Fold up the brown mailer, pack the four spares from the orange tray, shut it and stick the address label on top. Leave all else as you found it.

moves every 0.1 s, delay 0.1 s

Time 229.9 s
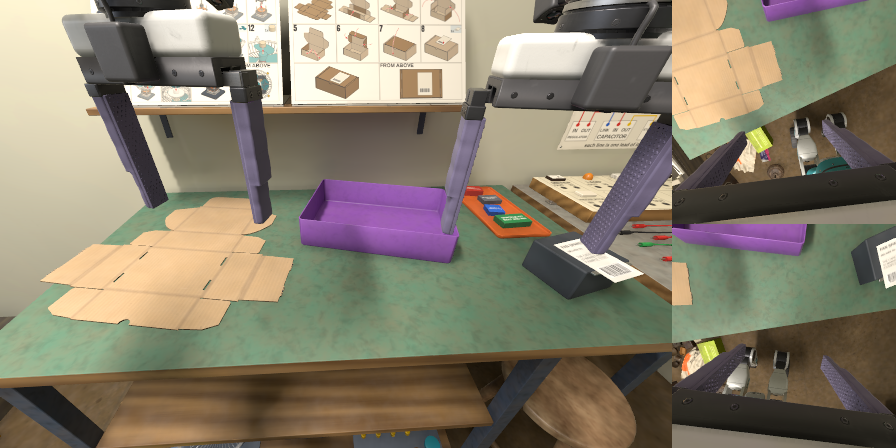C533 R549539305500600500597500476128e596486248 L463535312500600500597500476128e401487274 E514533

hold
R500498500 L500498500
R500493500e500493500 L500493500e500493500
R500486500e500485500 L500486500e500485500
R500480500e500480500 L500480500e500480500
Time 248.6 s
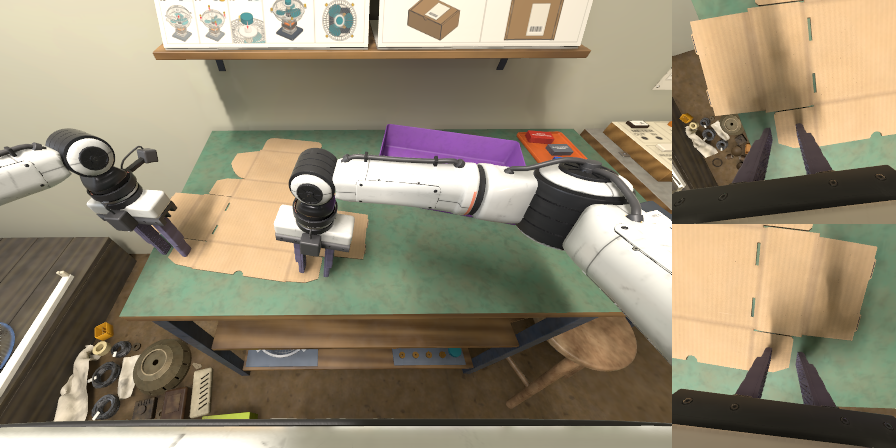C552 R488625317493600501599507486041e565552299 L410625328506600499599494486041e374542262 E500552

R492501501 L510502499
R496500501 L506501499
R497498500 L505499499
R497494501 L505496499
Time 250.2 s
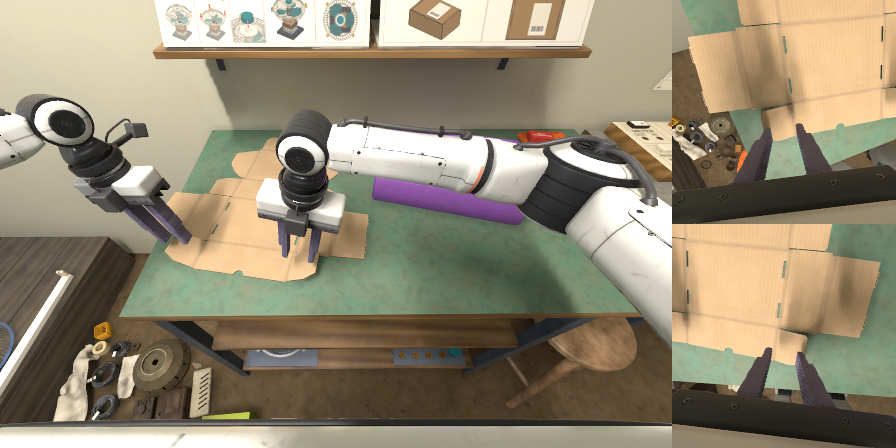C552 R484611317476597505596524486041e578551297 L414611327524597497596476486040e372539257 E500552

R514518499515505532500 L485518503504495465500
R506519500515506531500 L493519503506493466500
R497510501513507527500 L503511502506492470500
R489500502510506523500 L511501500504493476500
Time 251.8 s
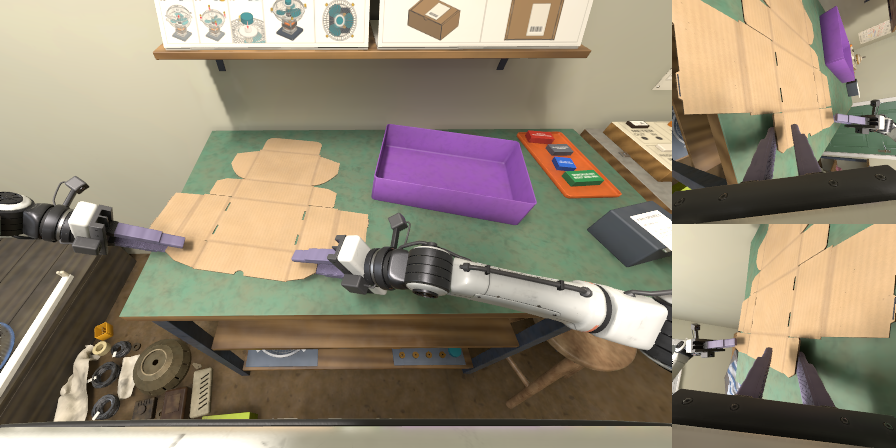C552 R482618318424554536555583492039e605577270 L416620328583554512555417492004e372553252 E500552

hold
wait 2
R500500500
hold
hold
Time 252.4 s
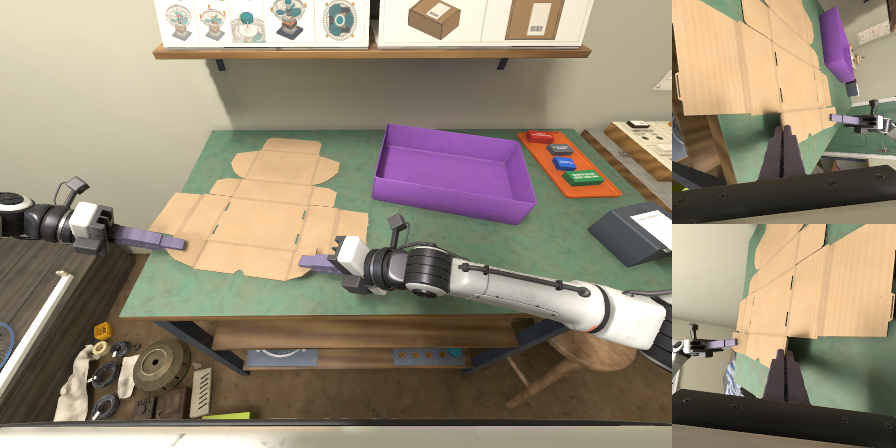C552 R483620318424554536556583492002e605577270 L416619328583554512555417492002e372553252 E500552

R508497497491503504500e509489502 L507499495491495500500
R518495495481506508500e519481500 L515496490480490499500
R527494494472511509500 L522495487471484499500e493487492
R531495492466514509500 L526495485466479499500
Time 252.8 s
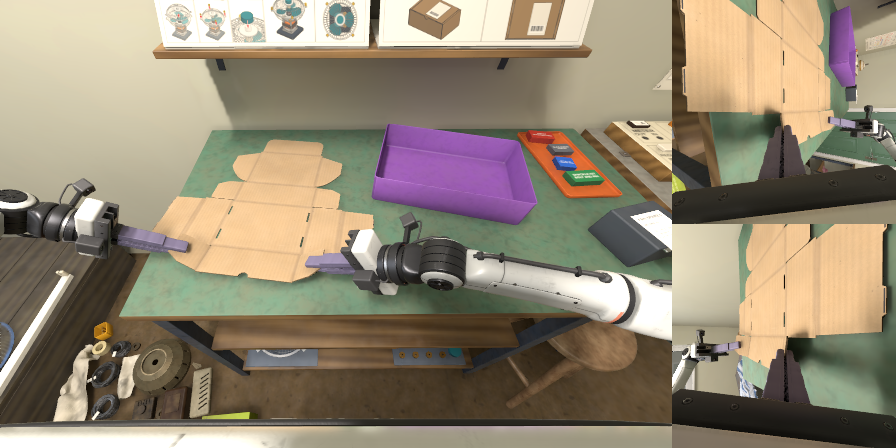C552 R490617316421555527546583468003e612568270 L422617324583555507553417520002e371550251 E500552

R533497490464515509500 L527498482463477499500
R532499490463516508500 L526500481462477500500
R531501490462516505500 L525501482462477501500
R528503489462516503500 L524502482462477502500
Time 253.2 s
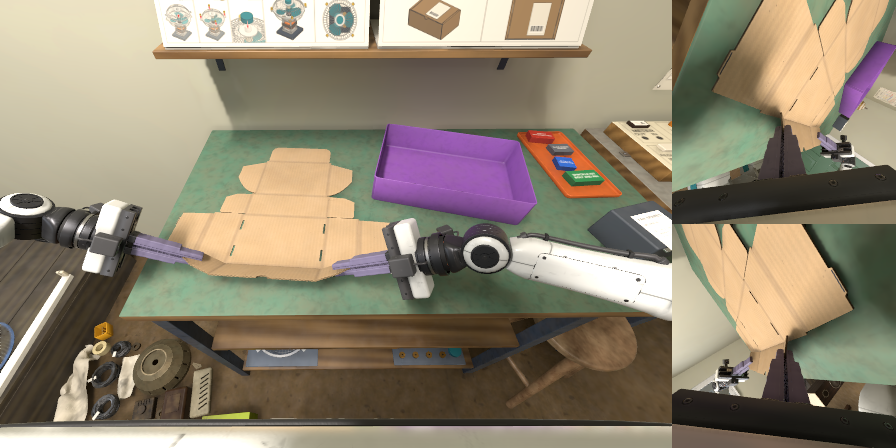C552 R504616312418556513526556421003e621561264 L433617316583555502535444575002e369547247 E500552

R523503491462516502500 L519502485462478503500
R517504493462517501500 L515502489462479504500e500494504
R510504498461518499500 L508502496461480505500e503496511
R503503501460518498500 L503502502460481505500e507499519
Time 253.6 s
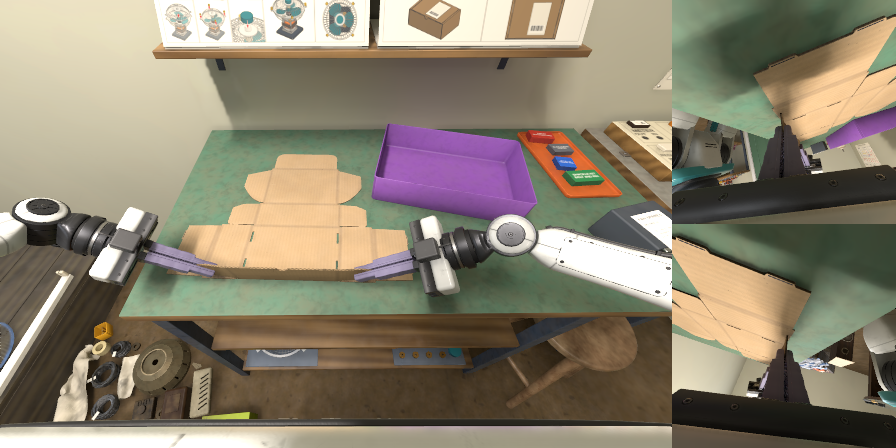C552 R511616309417555501501503400002e623560262 L440616311583556496508497600002e369545249 E500552

R500503503460518497500 L501502505460481506500
R499502504459519496500e491493518 L501501506460481508500
R498501504459519495500 L502500506460481509500
R497500506460518495500 L502500507460481508500
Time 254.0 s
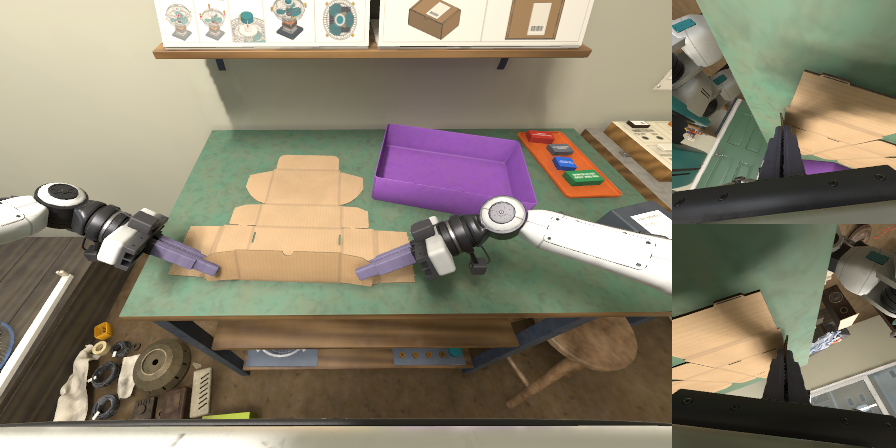C552 R511617311419558489472446420002e619557270 L440617313580558484478553582002e373545258 E500552

R497500507462518496500 L502501509462481508500
R497501508465518496500 L503501510465481507500
R497501506477514498500 L502502508477486505500
R498501503 L501502504491492502500
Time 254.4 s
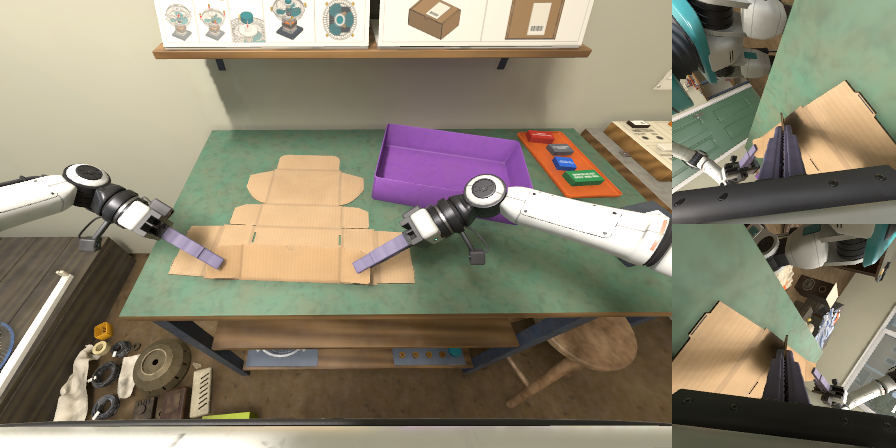C552 R511617314421557479453421460003e614556276 L441617316578557473457580543003e379546267 E500552

R499501497508498504500 L500503498508501497500
R500501494524490507500 L499502494523509492500e488499483
R501500491533485507500 L497501492532514490500e486498479
R501500490537482504500 L497501491536518493500
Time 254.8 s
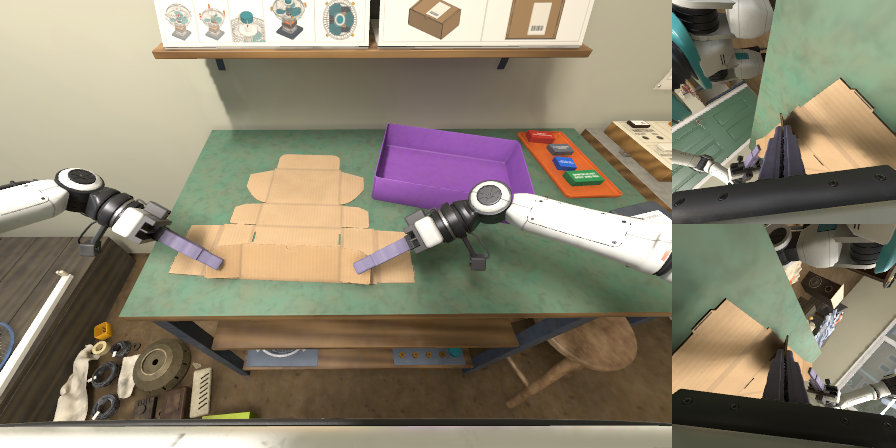C552 R511617312419557487465435433002e618558271 L440617314580556481470565570002e374545260 E500552

R502501490536478493500 L497501491536521504500
R502501492533477483500 L497501492534522514500
R502501497528477483500e495479517 L498501497529523514500
R500502501523478488500 L500500501523523509500
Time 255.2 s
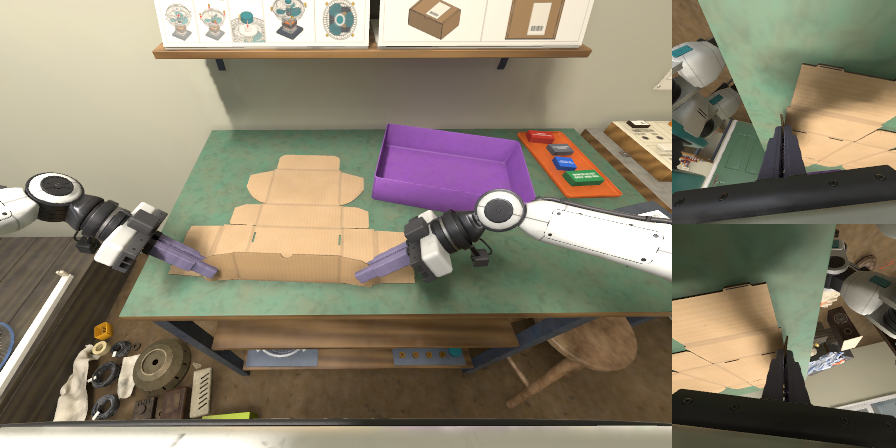C552 R512617309430572495487481403003e620552272 L439617311568572491493519598002e369541252 E500552

R500502503521478491500 L502501503520522506500
R499501502520478492500 L502501503520522506500
R498500503517478490500 L503500504517522508500
R497499506515478488500 L504499505515522510500
